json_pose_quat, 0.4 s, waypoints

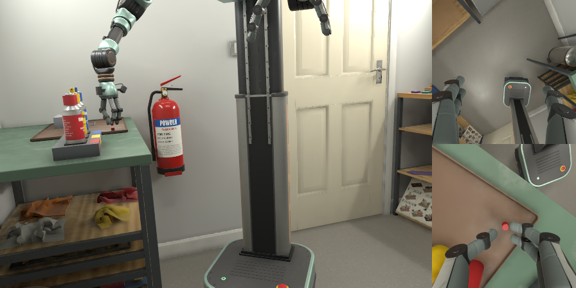R 222 -514 905, 2 2 -100, 30 95 3, 21, tips 0 -20 145, 12 18 146, -12 18 146. L 597 232 1133, 0 0 -100, 0 -100 0, 126, tips 0 75 145, 12 -74 147, -12 -74 147. Base. Camera 1331 357 1058, -91 -36 -20, -36 93 -6
{"right": {"position": [0.222, -0.514, 0.905], "rotation": [0.010, 0.153, 0.988, 0.011], "gripper": 0.021, "thumb": [0.000, -0.020, 0.145], "index": [0.012, 0.018, 0.146], "middle": [-0.012, 0.018, 0.146]}, "left": {"position": [0.597, 0.232, 1.133], "rotation": [0.001, -1.000, 0.000, 0.001], "gripper": 0.126, "thumb": [0.000, 0.075, 0.145], "index": [0.012, -0.074, 0.147], "middle": [-0.012, -0.074, 0.147]}, "base": [0.000, 0.000, 0.000]}

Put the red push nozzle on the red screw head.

{"right": {"position": [0.221, -0.514, 0.884], "gripper": 0.020, "thumb": [0.000, -0.019, 0.145]}, "left": {"position": [0.596, 0.232, 1.133]}}
